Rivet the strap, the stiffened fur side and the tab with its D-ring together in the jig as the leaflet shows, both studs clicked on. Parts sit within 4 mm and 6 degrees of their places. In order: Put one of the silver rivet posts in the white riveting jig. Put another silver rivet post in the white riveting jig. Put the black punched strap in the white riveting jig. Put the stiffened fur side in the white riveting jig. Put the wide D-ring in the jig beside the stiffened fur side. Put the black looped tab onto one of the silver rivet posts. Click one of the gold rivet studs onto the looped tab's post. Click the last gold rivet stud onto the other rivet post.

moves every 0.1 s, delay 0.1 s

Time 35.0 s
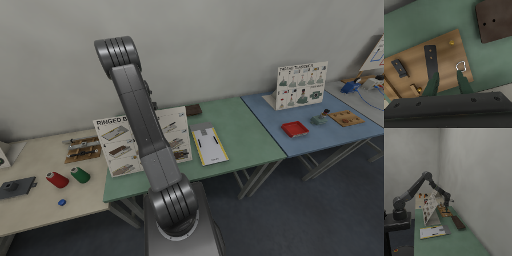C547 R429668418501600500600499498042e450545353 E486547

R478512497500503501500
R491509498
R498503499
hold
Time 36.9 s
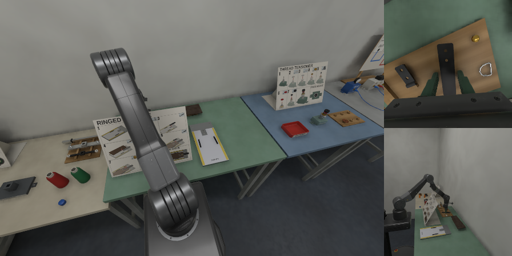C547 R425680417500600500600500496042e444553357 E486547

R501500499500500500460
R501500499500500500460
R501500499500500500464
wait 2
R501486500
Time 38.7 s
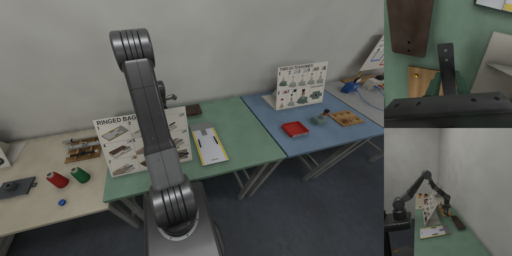C547 R462666416499600500539500408031e467539355 E486547

R546499497500539500500
R546499497500540500500
R546499497500540499500
R545500497500540499500
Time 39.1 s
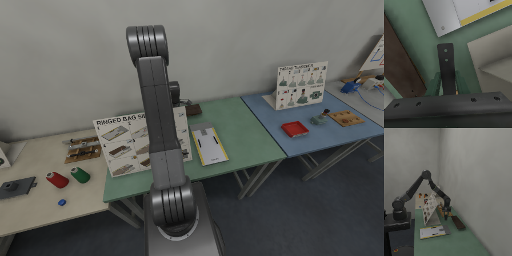C547 R484666416500600500474500404031e478537356 E486547

R545500497500540500500
R546499498500539500500
R546499498500539499500
R544500497500539499500
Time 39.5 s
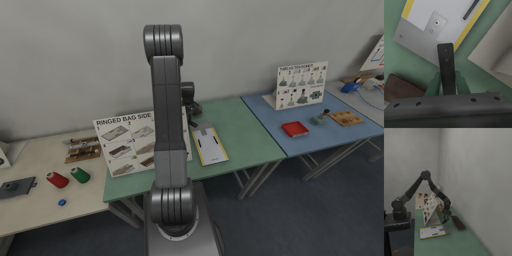C547 R504666415500600500424500435031e489537357 E486547

R541501497500537500500
R532506498500528500500
R521511498500518499500
R509508499500509499500
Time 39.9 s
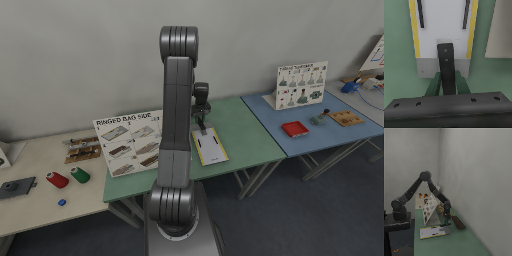C547 R517668415499600500405499470031e496540359 E486547

R502503499
hold
hold
hold
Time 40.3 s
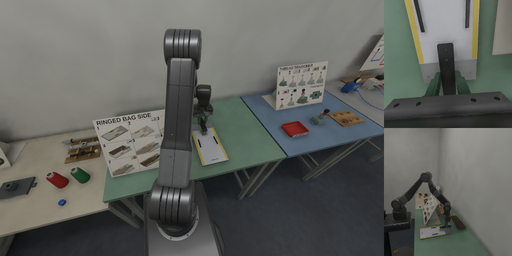C547 R518670415500600500403500474031e497540360 E486547

hold
hold
R498499498
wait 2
R499499499
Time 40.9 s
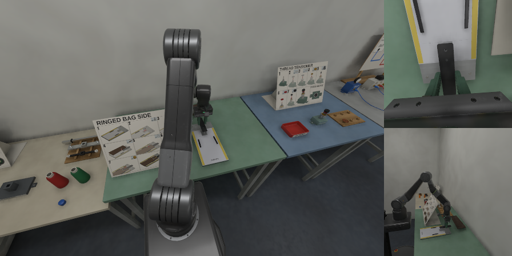C547 R518670415500600500403500474031e497540359 E486547

hold
R499501499
R500508499
R500515499
R500514500
R499510499
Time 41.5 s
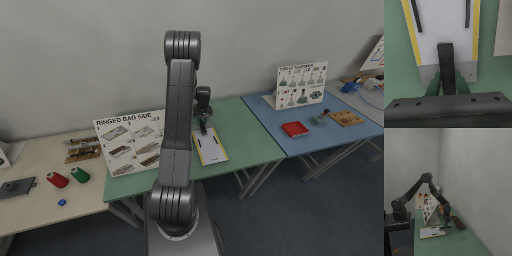C547 R518674415500600500403500474031e497543362 E486547

R499508499
R500508499
R500505499
R500503499
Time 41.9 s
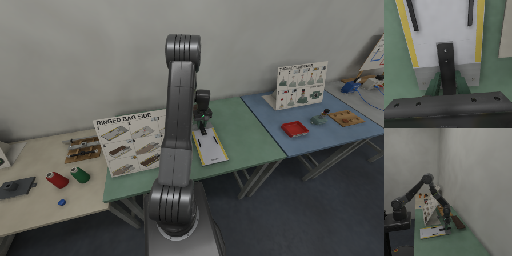C547 R518678415500600500403500474031e497545364 E486547

hold
R499500499
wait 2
R499500499500500500510
R499500499500500500509
hold
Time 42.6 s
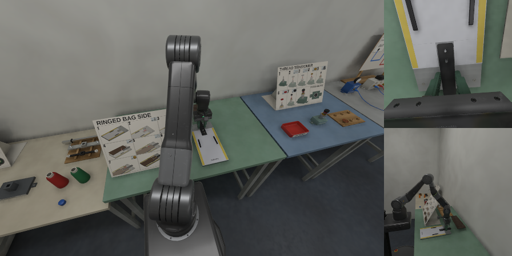C547 R518679415500600500403500474031e497545364 E486547

hold
hold
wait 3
R500486499
R499473499500498500504
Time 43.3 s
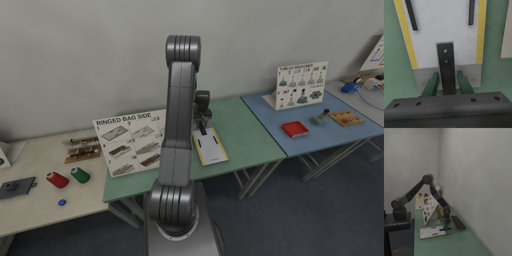C547 R518678415500600500403500474040e497544363 E486547

R493469502501494500500
R486475507500488500515
R475484516500478500500
R465491522500469500522
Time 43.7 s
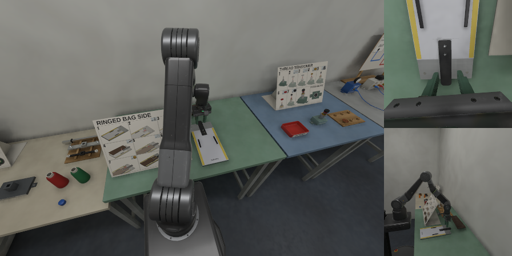C547 R512667419500600500410500457055e493539359 E486547

R459495525500465500500
R458496525500463500511
R459496525500462500500
R459496526500462501512
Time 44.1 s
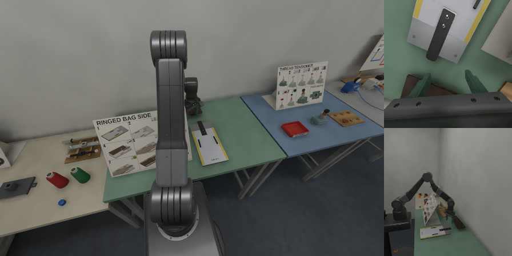C547 R497665428500600500440500420076e484543362 E486547

R458497526500463501500
R458497526501463500510
R458497525501463500500
R461498523500465501504
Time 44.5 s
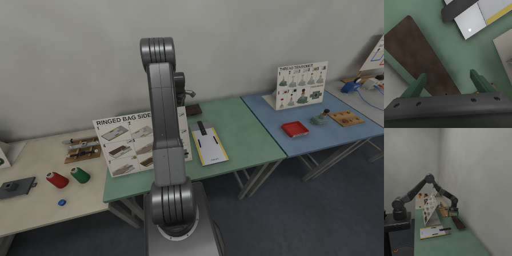C547 R479664439500600500491500400098e474549366 E486547

R471504518500474501500
R483510511500484500500
R493508504501492500500
R498503500
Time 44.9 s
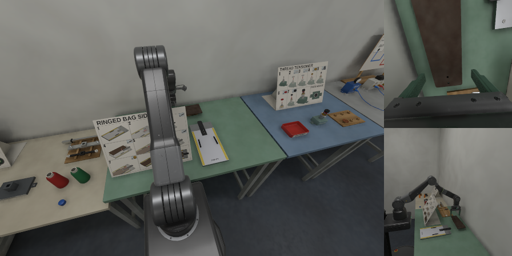C547 R468666446500600500525499403102e469555369 E486547

hold
hold
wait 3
R501499499
hold
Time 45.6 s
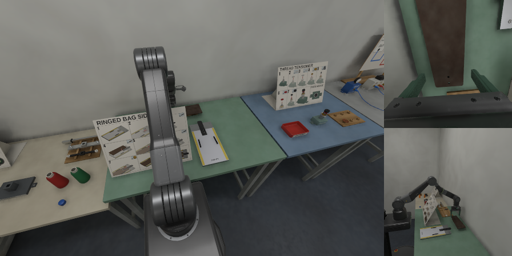C547 R468667446500600500526500403102e469555369 E486547

R501499500
hold
hold
R500513499
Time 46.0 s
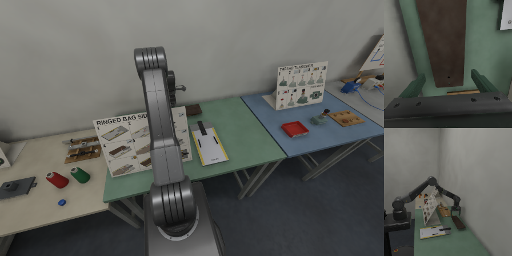C547 R468667446500600500526500403102e470555370 E486547

R500524499
R500523499
R500512499500500500500
hold
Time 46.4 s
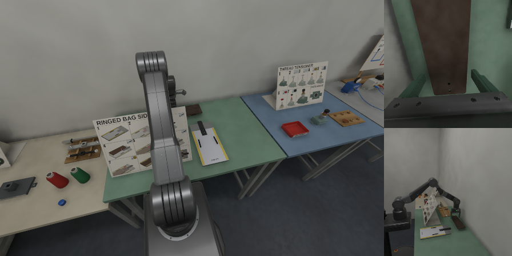C547 R468676446500600500526500403102e469560372 E486547

R500500499
R500499499500500500460
R500500499500500500460
R500499499500500500460
R500499499
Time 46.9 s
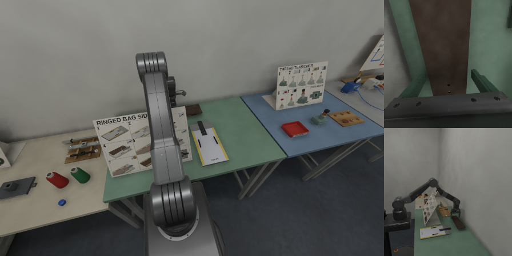C547 R468676446500600500526500403096e469560373 E486547

R500499499500500500460
R500499499500500500490
R500499499500500500490
R500499499500500500490
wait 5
R501486499500501500500
R504474497500503500500
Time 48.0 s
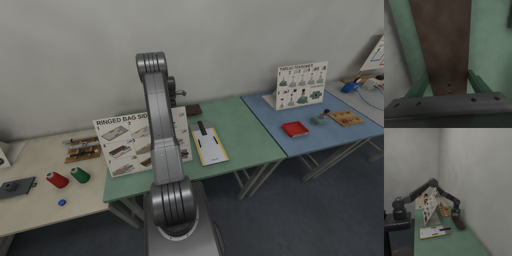C547 R468674446500600500525500403085e469559372 E486547

R514474490501509500500
R525483481500517500500
R534490475500524500500
R539494472500528500500
